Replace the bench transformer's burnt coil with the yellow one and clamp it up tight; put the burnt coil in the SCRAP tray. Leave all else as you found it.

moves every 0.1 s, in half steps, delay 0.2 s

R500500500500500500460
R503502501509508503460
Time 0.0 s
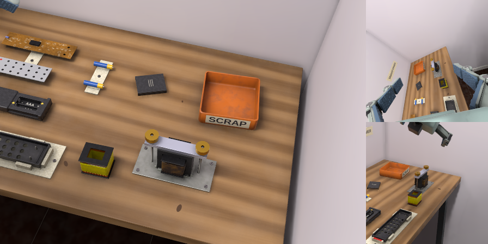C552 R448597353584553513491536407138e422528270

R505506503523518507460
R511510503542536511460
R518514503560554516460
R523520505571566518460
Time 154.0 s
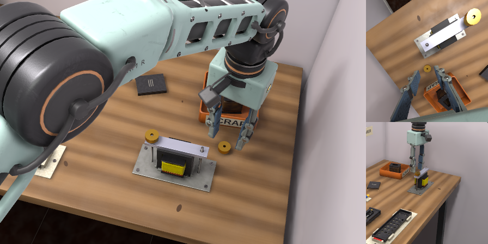C552 R530661377500600500411500546044e475563315

hold
R500516500500500500492
R500530500
R498532501
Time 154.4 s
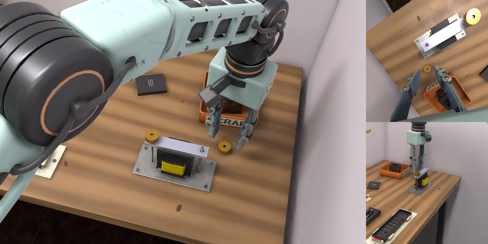C552 R530662377500600500411500546044e475563315

R499526503
R500524500
R500522500
hold
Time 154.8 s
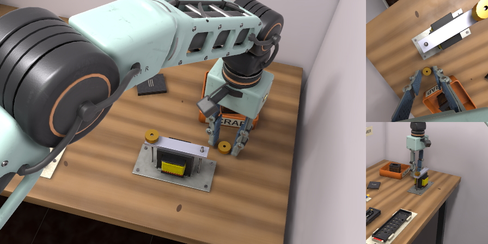C552 R530668377500600500411500546036e476565316

R500502500
R500500500500500500482
hold
hold
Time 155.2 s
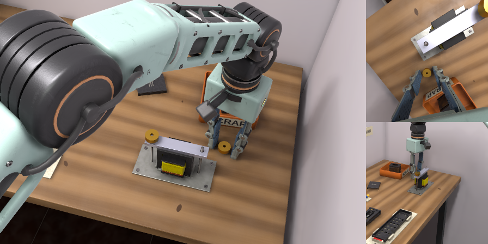C552 R530670377500600500411500546034e477566316

hold
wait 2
R500500500500500500494
hold
hold
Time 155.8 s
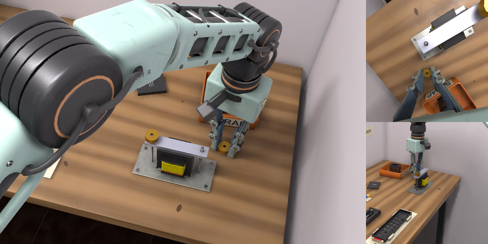C552 R530670377500600500411500546022e477566317

hold
hold
R500478500
R500454500
R500428500
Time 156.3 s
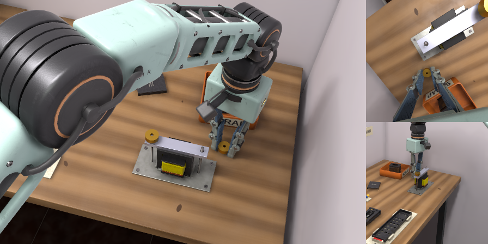C552 R530670377500600500411500546022e477566317

R500414500500498500500
R497410497500482500500
R493424492500460500500
R489452487499436503500
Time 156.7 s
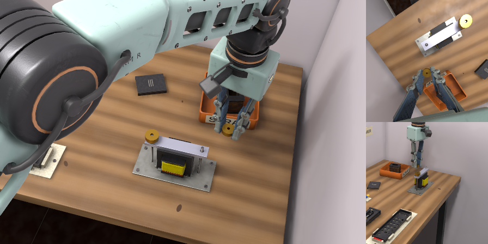C552 R530653377500600501410500544022e474561314

R484480482499414503500
R483496480500406500500
R481498481500404500500
R481500481501404502500
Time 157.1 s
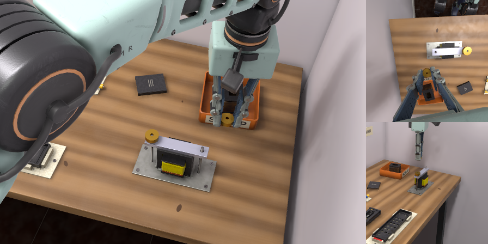C552 R527644373500600500402500482022e473554306

R482502479501404502500
R482500479501402502500
R480498479501402502500
R481498481501404502500
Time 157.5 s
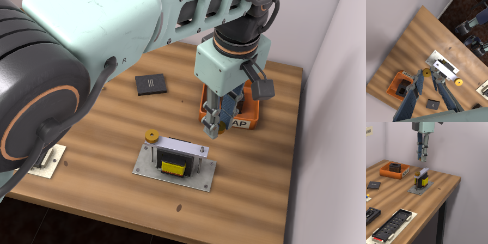C552 R523644369500600500432500426022e473551301

R483500480500404500500
R483502480500408500500
R484502482501418502500
R490508489501446502500
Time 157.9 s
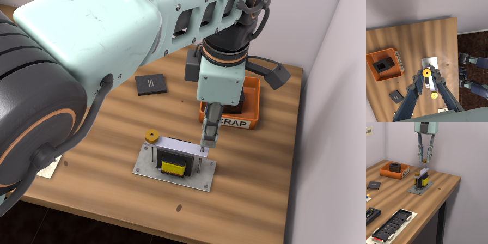C552 R519644364500600500508500400022e474547293

R496514495500474500500
R497512499
R500504500500498500500
hold
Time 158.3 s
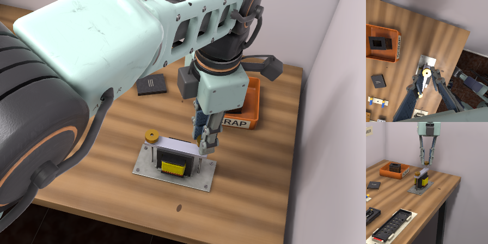C552 R517647362500600500534500406022e475547291

hold
R500502500
R500504500
R500508500
R500510500
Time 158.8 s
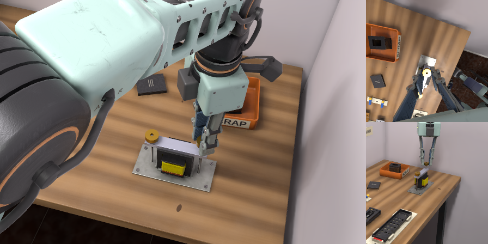C552 R517647362500600500534500406022e476547292

R500510500
R500510500
R500510500
R500510500
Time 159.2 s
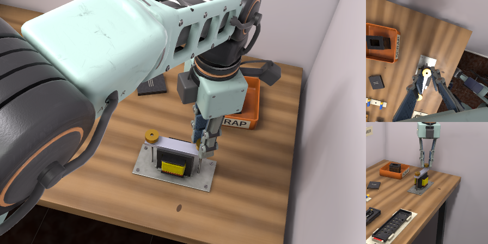C552 R517649362500600500534500406022e476548292

R500510500
hold
R500500500
hold
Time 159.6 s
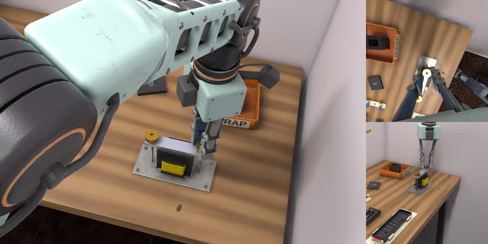C552 R517650362500600500534500406022e476548292

hold
hold
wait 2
R502502499500546500505
R502502499500594500500
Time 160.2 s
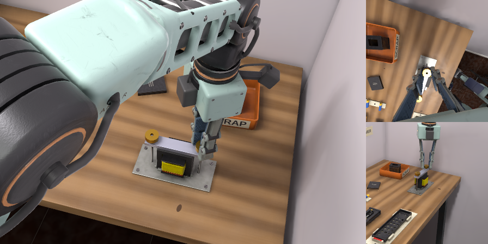C552 R517650362500600500534500406022e476548292

R502504499497610499500
R502504499497612499500
R502504499497612499500
R501504497497610499500
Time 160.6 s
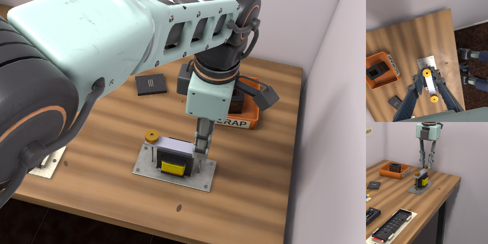C552 R517650363500600500458500409022e472547296

R501504497497610499500
R501504497497610499500
R501504497497612499500
R501504497497610499500
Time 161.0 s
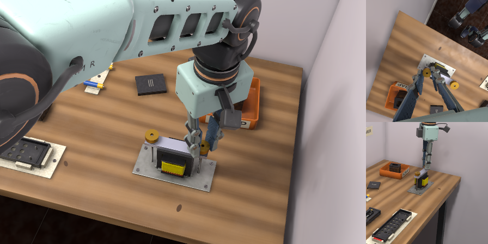C552 R517650363500600501408500460022e469546298

R501504497497610499500
R501504497497610499500
R501504496497612499500
R501504496497612499500
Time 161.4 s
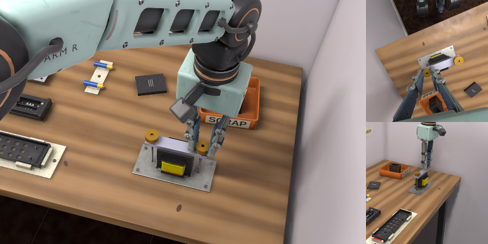C552 R517650363500600501414500551022e463546303

R501502496497612499500
R501502497497612499500
R501502497497612499500
R501502497497610499500
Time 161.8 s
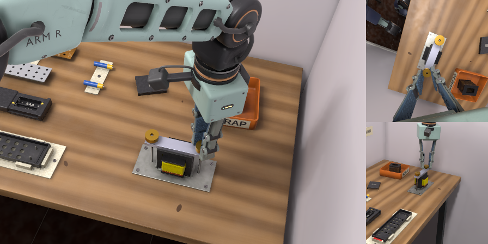C552 R517650363500600501482499598022e459546307

R501502497497610499500
R501502497497612499500
R501502497497612499500
R501502497497610499500
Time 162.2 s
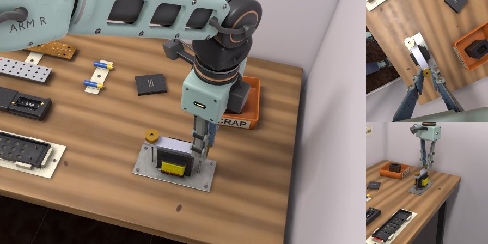C552 R517650363500600501553500585022e456547310

R501502497497610499500
R501502497497612499500
R503502497497612499500
R503502497499604498500
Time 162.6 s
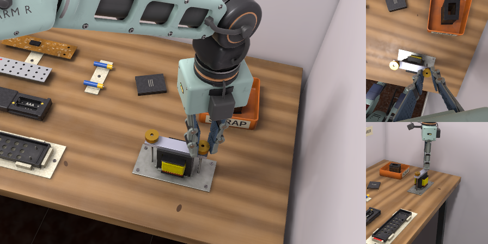C552 R517651363499600500600501507022e451549316

R504502499499564498500
hold
hold
hold
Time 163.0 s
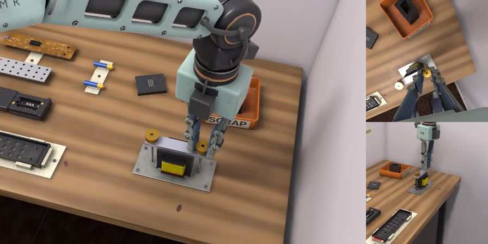C552 R517651363499600501591501458022e448550318

R500500500500500500500
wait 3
R502500499500500500510
R500500500500500500509
hold
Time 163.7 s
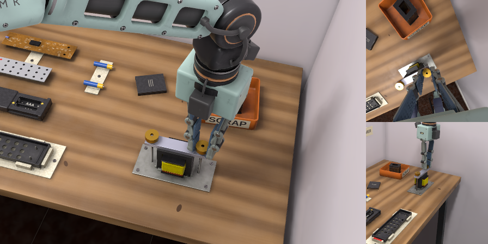C552 R517651363499600501590501457022e448550319

hold
R500500500497480499500
R502502499497438499500
R504502499500404500500
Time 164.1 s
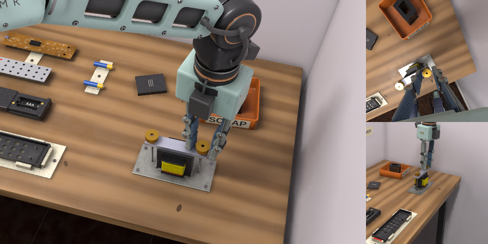C552 R517651363500600500593500463031e448550318

R502500499501390502500
R500500500501388502500
R500500500501390502500
R500500500501390502500
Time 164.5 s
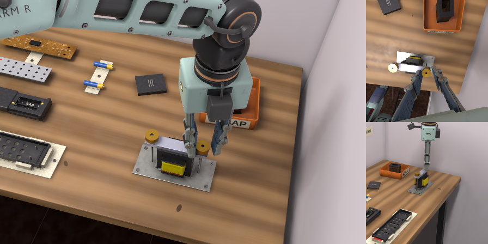C552 R518651362500600500596500529031e451549315

R500498500501388502500
R500500500500390500500
R500500500500388500500
R498500501501390502500
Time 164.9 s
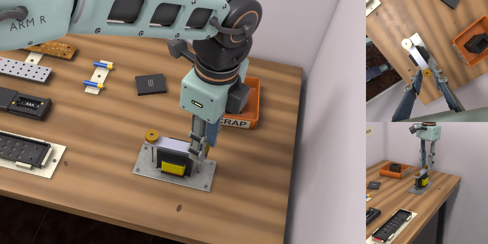C552 R518651362500600500541500591031e456547311

R500500500501390502500
R500500500501390502500
R500500500501388502500
R500500500501390502500
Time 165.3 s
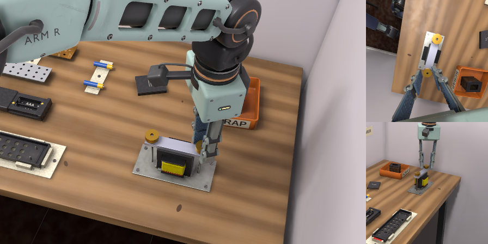C552 R518651362500600500450500587031e461546306

R500500500500388500500
R498500501500388500500
R498500501501390502500
R500500500501390502500
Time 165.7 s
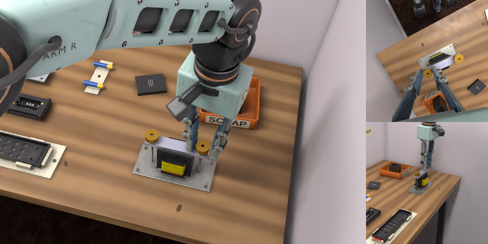C552 R518651362500600500405500530031e464546303

R500500500501390502500
R500500500501390502500
R500500500500388500500
R500500500502388499500
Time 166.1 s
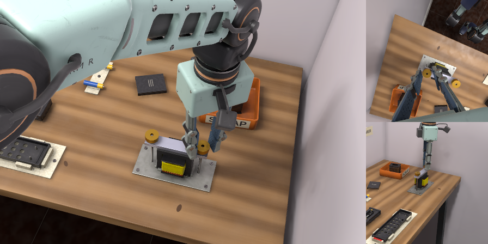C552 R518650362500600500420500440031e469546298

R498500501501390502500
R500500500501390502500
R501500502503390501500
R500500500500408500488
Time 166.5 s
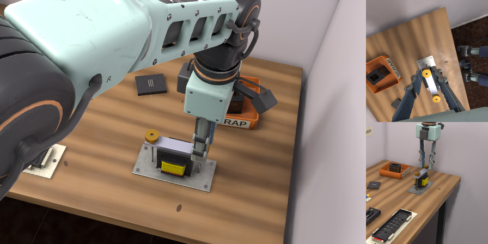C552 R517650362500600500482500402031e473547295

R500500500500450500500
R498500501500486500500
hold
R500500500500518500500
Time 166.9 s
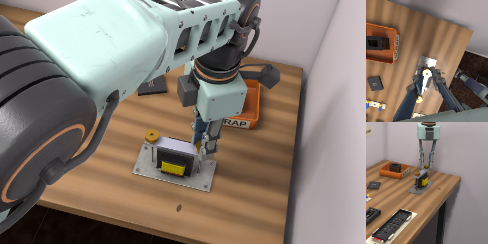C552 R518650362500600500534500406022e476548293

R500500500500562500495
R499500498500596500500
R499500498499608498500
R500500500497612499500
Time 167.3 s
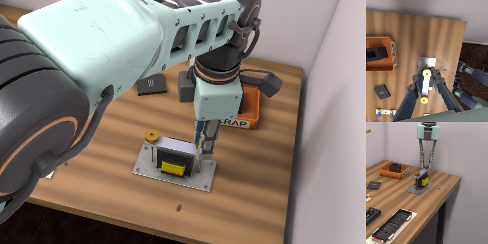C552 R518650362500600500504500400022e475548294

R500500500498612501500
R500500500497610499500
R500500500497612499500
R500500500499610498500
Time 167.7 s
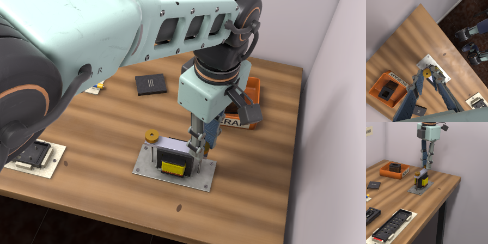C552 R517650362500600500428500430022e470547297

R502500499499610498500
R502500499499612498500
R502500499499612498500
R502500499499612498500
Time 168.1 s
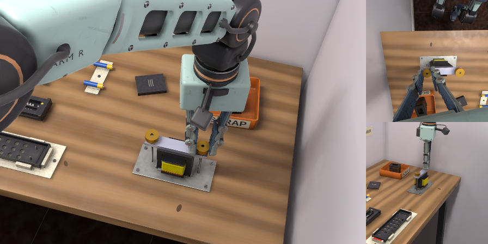C552 R517650362500600500400500507022e466546301

R502500499497610499500
R501500497497610499500
R501500497499612498500
R503500497499610498500
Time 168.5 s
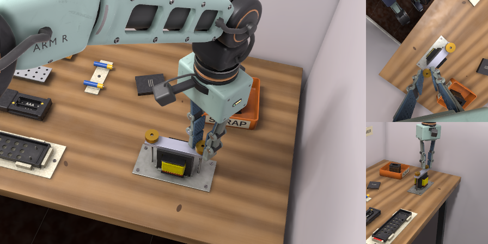C552 R517651363499600500449499586022e461546306

R503500497497612499500
R503500497497610499500
R503500497497612499500
R503500497497612497500
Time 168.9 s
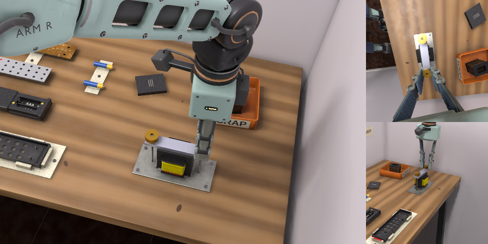C552 R517651363499600501519499598022e458547309

R503500497497610497500
R503500497497612499500
R503500497497610499500
R503500497497612499500
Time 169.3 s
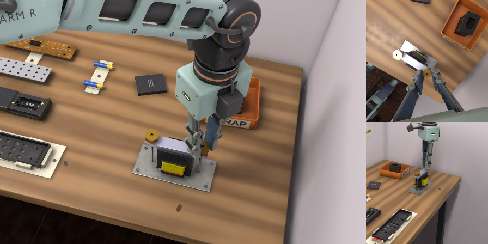C552 R517651363500600501591500541022e452548314

R503498495497610499500
R503498495497594499500
R503498495497552499500
hold
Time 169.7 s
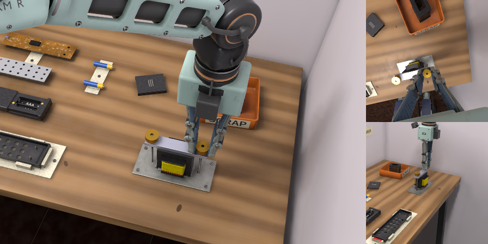C552 R517651363499600501593501464022e448550319

hold
R500500500500500500500
hold
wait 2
R500500500500498500510
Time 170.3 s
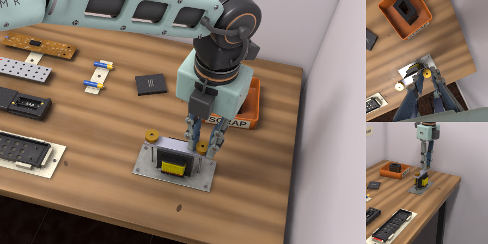C552 R517651363499600501590501457022e448551319

R500500500500500500509
R499500498500500500500
hold
R500500500
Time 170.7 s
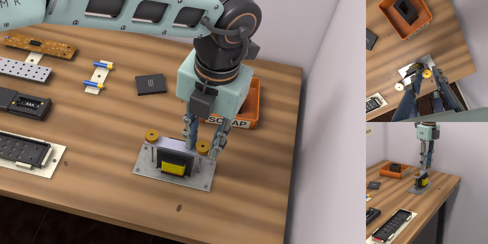C552 R517651363499600501590501457031e448551319

R500500500499470498500
R501500497497424499500
R503500497498396501500
R502500499501390502500
